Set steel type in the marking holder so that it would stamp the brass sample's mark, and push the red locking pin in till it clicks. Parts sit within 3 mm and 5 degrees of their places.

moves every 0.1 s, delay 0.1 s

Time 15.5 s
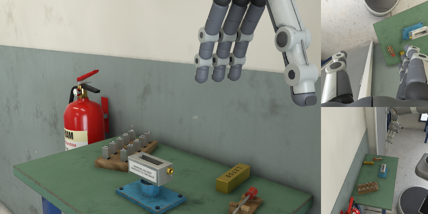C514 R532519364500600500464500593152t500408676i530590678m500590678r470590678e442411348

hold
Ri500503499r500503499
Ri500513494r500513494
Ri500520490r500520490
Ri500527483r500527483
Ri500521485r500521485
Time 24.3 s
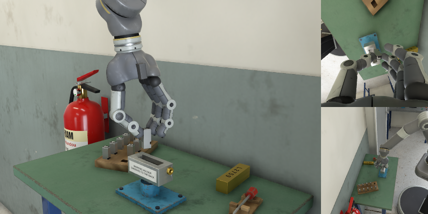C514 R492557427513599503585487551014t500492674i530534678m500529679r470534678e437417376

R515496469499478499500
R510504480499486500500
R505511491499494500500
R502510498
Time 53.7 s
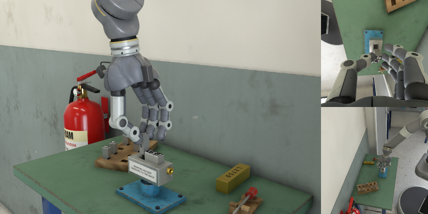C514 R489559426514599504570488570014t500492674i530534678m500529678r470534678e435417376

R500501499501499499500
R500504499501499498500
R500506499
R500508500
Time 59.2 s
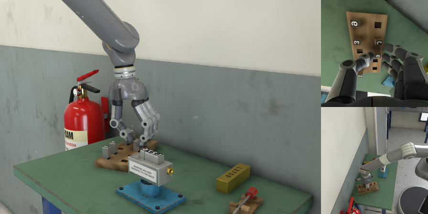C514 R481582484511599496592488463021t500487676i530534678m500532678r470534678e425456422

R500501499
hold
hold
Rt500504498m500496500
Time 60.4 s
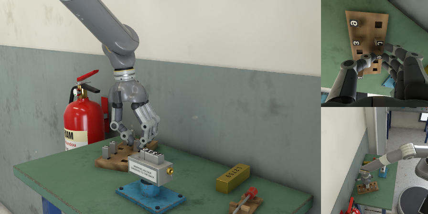C514 R481582484511599496592488463014t500493673i530534678m500530679r470534678e425456422

Rt500501499m500492498
hold
hold
R500487500
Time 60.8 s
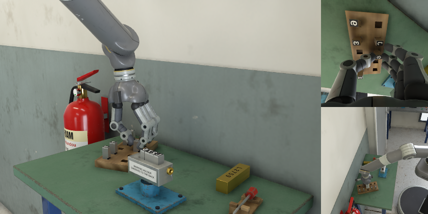C514 R481582484511599496592488463014t500491673i530534678m500529678r470534678e425456422

R500474499499499500500
R501465489499493500500
R503462478500487500500
R505470466500481500500
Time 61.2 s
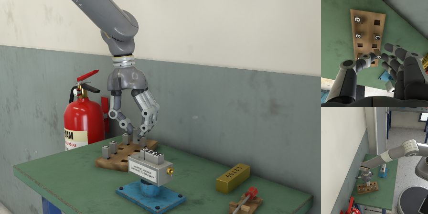C514 R481568479512599497596488473014t500491673i530534678m500528678r470534678e424445415

R505481457500476500500
R506487454500473500500
R506488454499473500500
R506489454499474500500
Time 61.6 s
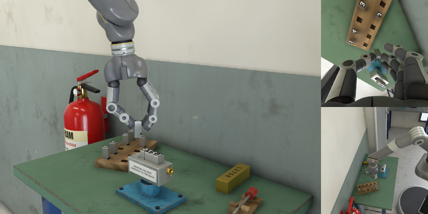C514 R484561460512599502598488513014t500491673i530534678m500528678r470534678e428429399

R506489454499474500500
R506489454499474500500
R506489454499474501500
R506491457499475501500
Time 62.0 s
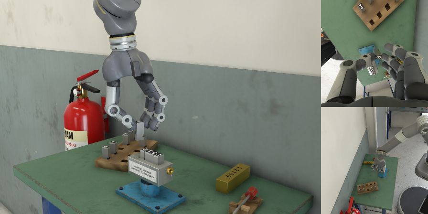C514 R486557439510599507585488551014t500491673i530534678m500528678r470534678e433419381

R505495463500478500500
R503505476499486500500
R501512489499494500500
R501510498
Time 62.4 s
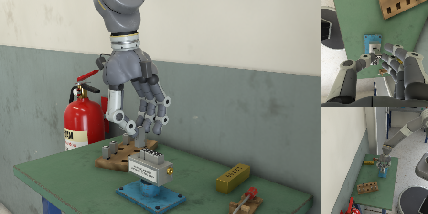C514 R487558428509599509571487570014t500491673i530534678m500528678r470534678e436416374

hold
hold
hold
hold
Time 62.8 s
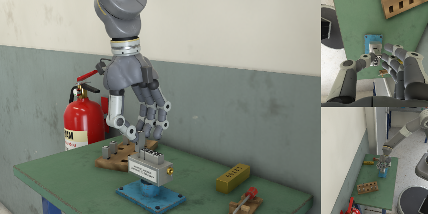C514 R487559428509599508571488569014t500491673i530534678m500528678r470534678e436416374

R501500499501500499500
R501501497502500497500
R501504498
R500507499
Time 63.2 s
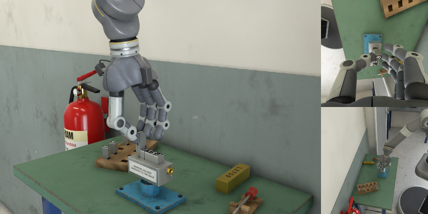C514 R488560427511599510570485569014t500491673i530534678m500528678r470534678e436416374

R500507500
R500506500
R500508499
R500510500
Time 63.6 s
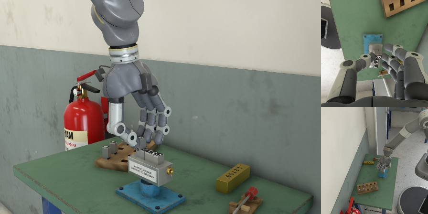C514 R488563427511599510571485569014t500491673i530534678m500528678r470534678e437417376

R500512500
R500512500
R500507500
hold
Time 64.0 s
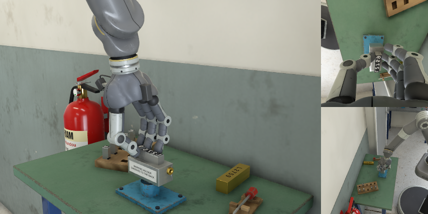C514 R488568427511599510571485569014t500491673i530534678m500528678r470534678e440419379

Rt500501501m500501500
hold
Rt500487502i500510500m500505500r500510500
Rt500480499m500507499
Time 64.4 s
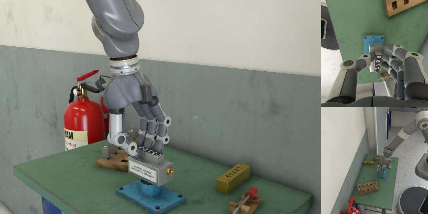C514 R488568427511599510571485569018t500490674i530536678m500531678r470536678e440419379

Rt500485496m500505499
R500501499t500480498m500501500
Rt500490501m500498500
Rt500495503
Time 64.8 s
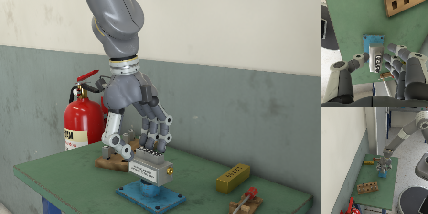C514 R488568427511599510571485569041t500470672i530544678m500535678r470544678e440419379

Rt500501503
hold
hold
hold
hold
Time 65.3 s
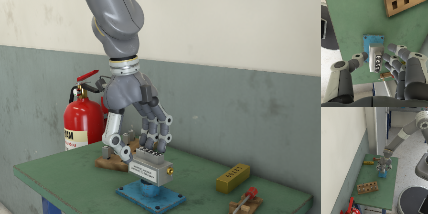C514 R488568427511599510571485569041t500469676i530544678m500533678r470544678e440419379

R500487500
R502475500500497500500
R514474496501487500500e500492481
R528480492501477500500
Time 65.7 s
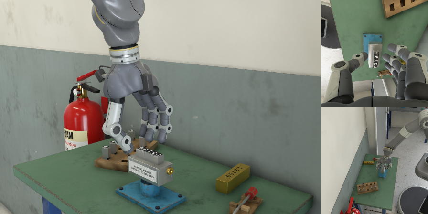C514 R490560426511599512564484575041t500469676i530544678m500533678r470544678e438416373

R535492491501472501500
R535504490501471501500
R535510491501471501500
R537511491501470501500
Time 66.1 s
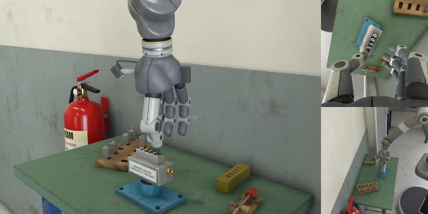C514 R505560422503599516526484595041t500469676i530544678m500533678r470544678e451419368

R539512490501467501500
R542513489502464501500
R545514488502462501500
R547515488501461501500
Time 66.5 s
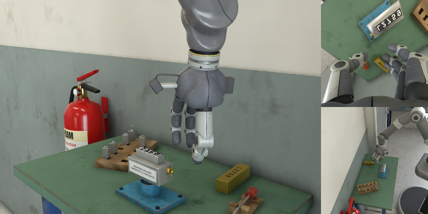C514 R524565417492598517473482594041t500469676i530544678m500533678r470544678e472429364

R548515489501460502500
R545516490501462502500
R540518490500466501500e533538502
R528519493500476500500e523531505
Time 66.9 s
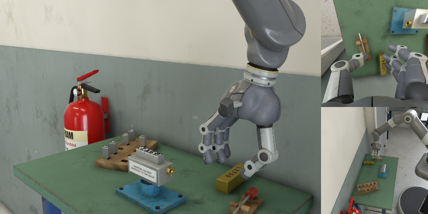C514 R543573412480598509426479564041t500469676i530544678m500533678r470544678e490446362

R513519498500488500500
R504513499500496499500
hold
R499500500
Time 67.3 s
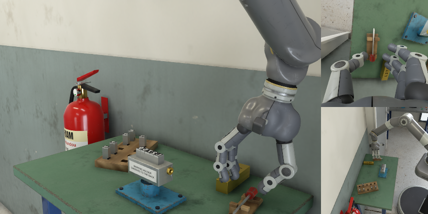C514 R547578411479598507419479555041t500469676i530544678m500533678r470544678e494452363

hold
hold
hold
R500502500i500507501r500507501
R499511501t500504500i500571486m500496500r500571486
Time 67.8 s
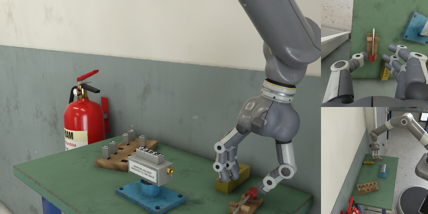C514 R547578411480598507419479556041t500469676i530544678m500533678r470544678e494452363

R498521501i500579479r500579479
R499522501t500504500m500496500
R500517500t500504500m500496500
R500508500t500504500m500496500
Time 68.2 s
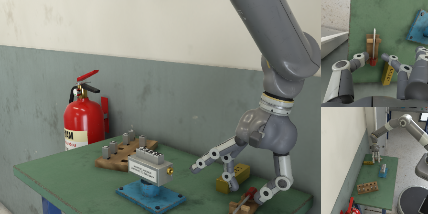C514 R546586411480598507420479556033t500473676i530619662m500530678r470619662e496456364

Rt500504500m500496500
Rt500504500m500496500
Rt500504500m500496500
Rt500504500m500496500
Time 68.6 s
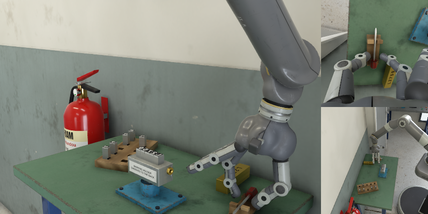C514 R546588411480598507419479556023t500478676i530624657m500524678r470624657e497457365

Rt500504500m500496500
Rt500499500m500496500
Rm500496500
Rm500496500
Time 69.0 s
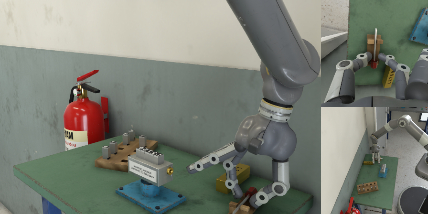C514 R546588411480598507419479556016t500480676i530624657m500520678r470624657e497457365

Rm500496500
Rm500496500
Rm500496500
Rm500496500
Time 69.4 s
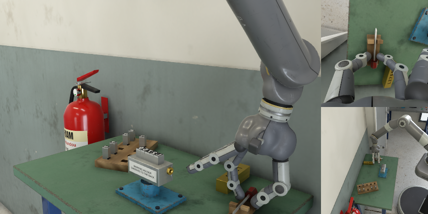C514 R546588411480598507419479556013t500478676i530624657m500515678r470624657e497457365

Rm500496500
Rm500496500
Rm500496500
Rm500496500
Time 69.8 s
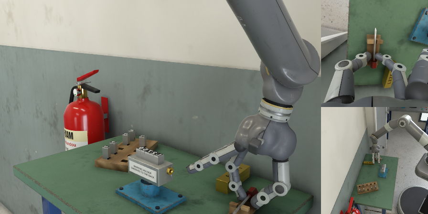C514 R546588411480598507419479556009t500478676i530624657m500511678r470624657e497457365

Rt500502500m500497499
Rt500506498i500497502m500493496r500497502
Rt500509497i500493506m500489494r500493506
Rt500507498i500493506m500492497r500493506
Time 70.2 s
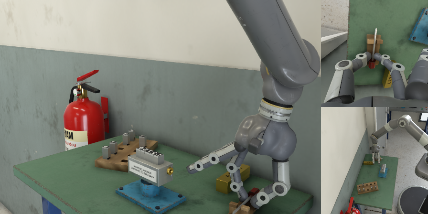C514 R546588411480598507419479556002t500481675i530622659m500506676r470622659e497457365

Ri500492506m500493497r500492506
Rt500506498i500492506m500491496r500492506
Rt500507498i500492505m500490496r500492505
Ri500492505m500489495r500492505
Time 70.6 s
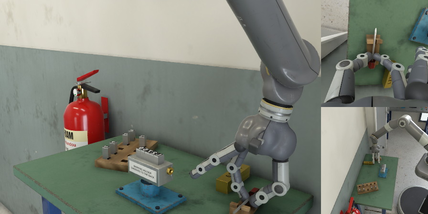C514 R546588411480598507419479556000t500482675i530613667m500506676r470613667e497457365

Rt500508497i500492505r500492505
R500495499i500492505r500492505
R500484499i500493504r500493504
R496473498499506499500
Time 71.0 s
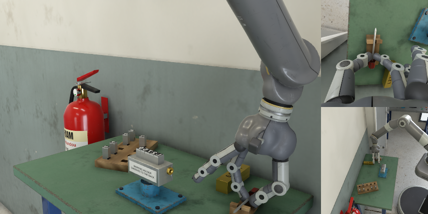C514 R546586411480598507420479556000t500482675i530603673m500506676r470603673e496455364

R490468496498519496500
R484473494496530494500i500497501r500497501
R481483492494536494500
R480491492492538495500i500497501r500497501
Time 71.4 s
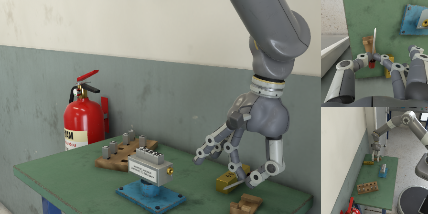C514 R541574409489599508442487580000t500482675i530598675m500506676r470598675e484439365

R481494492491539496500i500497501r500497501
R481494492491540497500e469486527
R481494492490540498500e472491528
R481495493489539499500
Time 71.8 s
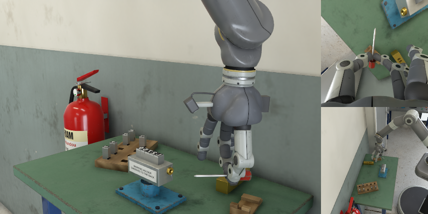C514 R534572406497600500491499600000t500482675i530595676m500506676r470595676e474434373

R481495493490539501500
R482497493491538502500
R484501492491535504500
R488507494493527504500
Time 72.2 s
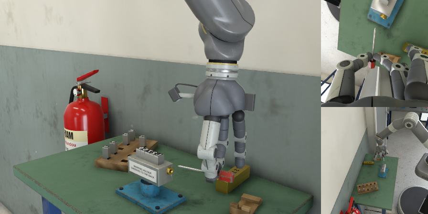C514 R524570402491599487555515582000t500482675i530595676m500506676r470595676e465433384

R495513497497514502500
R498513499499504501500
R499507500
R500502500500500500500
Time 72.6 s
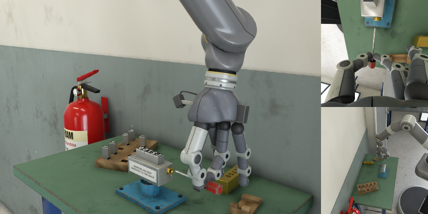C514 R522574401485598485569521569000t500482675i530595676m500506676r470595676e467436386

R500500500
hold
hold
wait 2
R497500505500498500500
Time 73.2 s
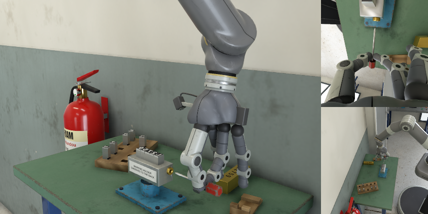C514 R522575401485598485569521569000t500482675i530595676m500506676r470595676e467437386

R495501510500497500500
R494501510
R494500507
R492499508
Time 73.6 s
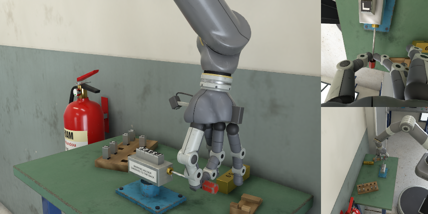C514 R520575404486598484567521571000t500482675i530595676m500506676r470595676e466437388

R489499510
R489500511
R491500509
R495500505
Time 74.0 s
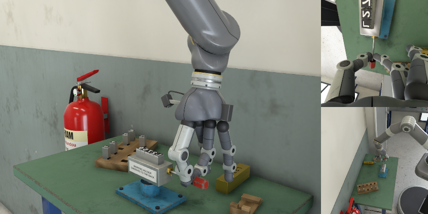C514 R516575408486598484568521571000t500482675i530595676m500506676r470595676e464436389

hold
hold
hold
R500499500t500504499m500494498
R499499501t500499500m500499500
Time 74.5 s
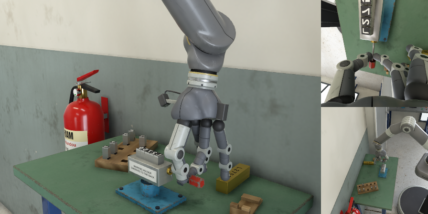C514 R515575410486598484567521571000t500482675i530595676m500506676r470595676e463436389

Rt500498500m500501500
Rt500497500m500503500
R500500499501500499500t500497500m500504500
R500500499503500498500t500492500i500509496m500513500r500509496
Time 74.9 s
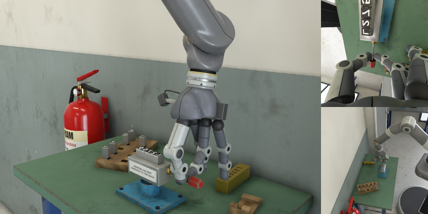C514 R515575410486598485567521571005t500480675i530595676m500508677r470595676e463436389

R500500499504501497500t500490500i500517491m500516501r500517491
R500500498505501496500t500494500i500517490m500514501r500517490
R500500497507501495500i500516489r500516489
R501500496508501495500i500514490r500514490
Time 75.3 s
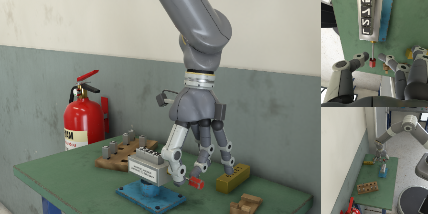C514 R515575410491599492569512571029t500472675i530611667m500524678r470611667e461432385

R505500491508501495500i500511492m500502500r500511492
R508501487507501495500i500506495
R508502486506501496500r500502498
R507502488505501497500i500502498
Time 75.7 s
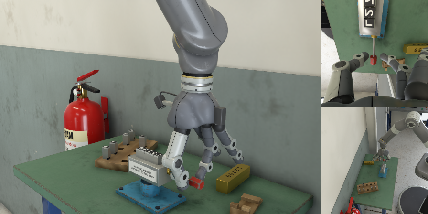C514 R517575405499600503571499571032t500471675i530623659m500526678r470623659e463428378

R504501493r500502498
R502500498r500503497
hold
hold
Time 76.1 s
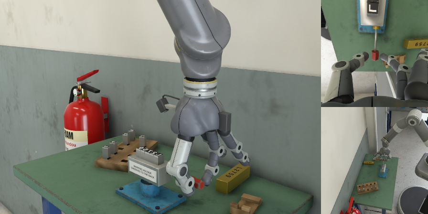C514 R519576403501600506571495570032t500471675i530622659m500527678r470622659e464428376

Rr500504496
hold
Rt500503500i500502498m500496500r500503497
Rt500504500
Rm500496500
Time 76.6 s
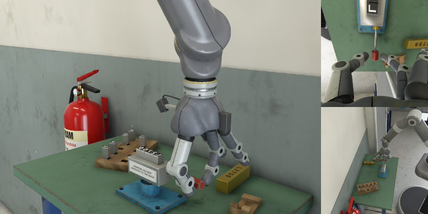C514 R519576403501600506571495570029t500473675i530622659m500525678r470622660e464428376

Rt500504500m500496500
Rt500504500m500496500
Rt500504500m500496500
Rt500504500m500496500
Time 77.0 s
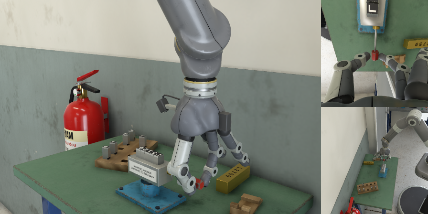C514 R519576403501600506571495570020t500477675i530622660m500520678r470621660e464428376

Rt500504500m500495500
Rt500505498m500490496r500503497
Rt500520491i500499500m500468484r500499500
Rt500533482i500496503m500452468r500496503
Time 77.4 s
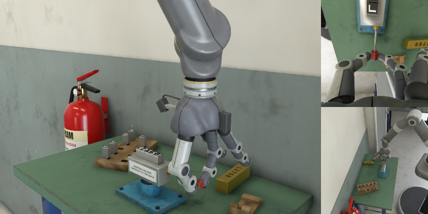C514 R519576403501600506571495570014t500479675i530621660m500517678r470621661e464428376

Rt500536479i500493505m500448463r500494505
R500499500500500499500t500537479i500495504m500448463r500495504
R499499501i500497502r500496502
R496498503499500498500t500536480i500499501r500497502
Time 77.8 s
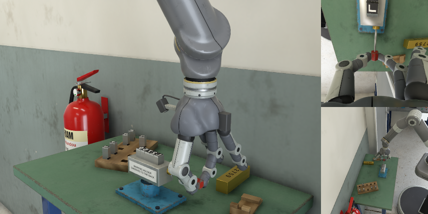C514 R519576403502600506571495570011t500481674i530610669m500516677r470612668e463428376

R493498506498500498500i500498501r500497502
R490498510i500497502r500494504
R487499513r500495503
R485500515500500500500i500497502r500498501
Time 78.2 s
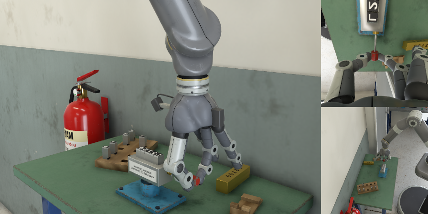C514 R516575405504600504571494570011t500481674i530608670m500516677r470606671e459427378

R481500518i500498501r500499501
R481500518r500498501
R483500517i500499500r500499501
R486500514i500498501r500501499
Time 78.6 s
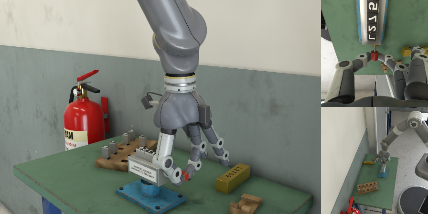C514 R510575411504600504571494570011t500481674i530605672m500516677r470604673e456426381

R490500510i500496502r500501499
Ri500496502r500502498
hold
Ri500496502
